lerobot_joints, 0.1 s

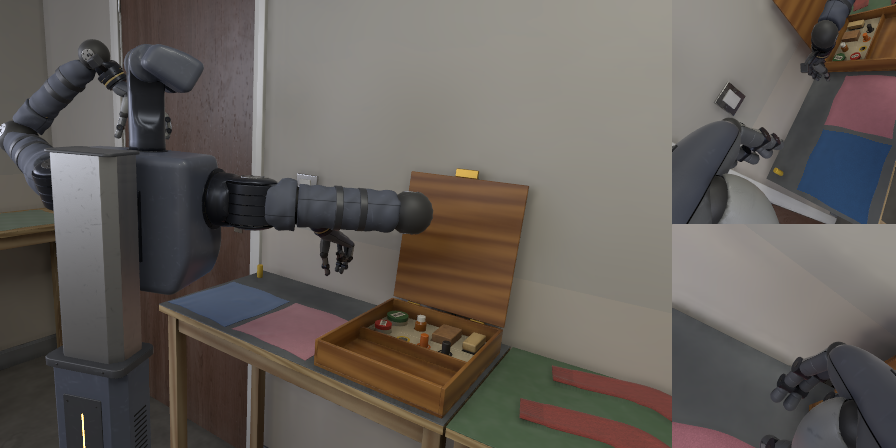R joints 86 74 -96 136 45 -89 98, 432 -322 138, 0 -1 -100, 83 -56 0, 29, tips 15 25 125, 23 69 126, 7 69 126, -10 40 66, -22 39 59. L joints 111 60 -46 119 -52 95 -162, 300 180 483, -1 -4 -100, -47 88 -3, 96, tips 15 12 123, 21 -106 124, 4 -106 125, -13 -107 122, -28 -104 102. Torso joints 698. Base. Camera -856 -607 564, 95 21 -22, 23 -97 6
{"right_j1.pos": 86.3, "right_j2.pos": 74.4, "right_j3.pos": -96.5, "right_j4.pos": 136.5, "right_j5.pos": 45.1, "right_j6.pos": -89.4, "right_j7.pos": 98.4, "right_grip.pos": 30, "right_thumb_x.pos": 15.0, "right_thumb_y.pos": 25.1, "right_thumb_z.pos": 124.8, "right_index_x.pos": 23.4, "right_index_y.pos": 68.8, "right_index_z.pos": 125.9, "right_middle_x.pos": 6.7, "right_middle_y.pos": 69.2, "right_middle_z.pos": 125.7, "right_ring_x.pos": -9.7, "right_ring_y.pos": 40.0, "right_ring_z.pos": 65.6, "right_little_x.pos": -21.7, "right_little_y.pos": 39.0, "right_little_z.pos": 59.5, "left_j1.pos": 110.6, "left_j2.pos": 60.1, "left_j3.pos": -46.2, "left_j4.pos": 118.9, "left_j5.pos": -51.8, "left_j6.pos": 95.2, "left_j7.pos": -162.4, "left_grip.pos": 100, "left_thumb_x.pos": 15.0, "left_thumb_y.pos": 12.0, "left_thumb_z.pos": 123.1, "left_index_x.pos": 21.1, "left_index_y.pos": -105.7, "left_index_z.pos": 124.2, "left_middle_x.pos": 4.0, "left_middle_y.pos": -106.2, "left_middle_z.pos": 125.3, "left_ring_x.pos": -12.6, "left_ring_y.pos": -106.9, "left_ring_z.pos": 121.5, "left_little_x.pos": -28.2, "left_little_y.pos": -104.4, "left_little_z.pos": 102.2, "t1.pos": 697.8, "forward.pos": 0.0, "left.pos": 0.0, "turn_left.pos": 0.0}

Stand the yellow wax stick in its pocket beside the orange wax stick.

{"right_j1.pos": 88.4, "right_j2.pos": 63.8, "right_j3.pos": -97.8, "right_j4.pos": 132.6, "right_j5.pos": 47.4, "right_j6.pos": -93.7, "right_j7.pos": 104.9, "right_grip.pos": 31, "right_thumb_x.pos": 15.1, "right_thumb_y.pos": 25.2, "right_thumb_z.pos": 124.8, "right_index_x.pos": 23.4, "right_index_y.pos": 68.9, "right_index_z.pos": 125.8, "right_middle_x.pos": 6.7, "right_middle_y.pos": 69.3, "right_middle_z.pos": 125.7, "right_ring_x.pos": -9.7, "right_ring_y.pos": 40.0, "right_ring_z.pos": 65.4, "right_little_x.pos": -21.5, "right_little_y.pos": 39.1, "right_little_z.pos": 59.6, "left_j1.pos": 110.5, "left_j2.pos": 60.2, "left_j3.pos": -46.2, "left_j4.pos": 118.9, "left_j5.pos": -51.8, "left_j6.pos": 95.2, "left_j7.pos": -162.5, "left_grip.pos": 100, "left_thumb_x.pos": 15.0, "left_thumb_y.pos": 12.0, "left_thumb_z.pos": 123.1, "left_index_x.pos": 21.1, "left_index_y.pos": -105.6, "left_index_z.pos": 124.2, "left_middle_x.pos": 4.0, "left_middle_y.pos": -106.2, "left_middle_z.pos": 125.3, "left_ring_x.pos": -12.6, "left_ring_y.pos": -106.9, "left_ring_z.pos": 121.5, "left_little_x.pos": -28.2, "left_little_y.pos": -104.4, "left_little_z.pos": 102.2, "t1.pos": 698.2, "forward.pos": 0.0, "left.pos": 0.0, "turn_left.pos": 0.0}
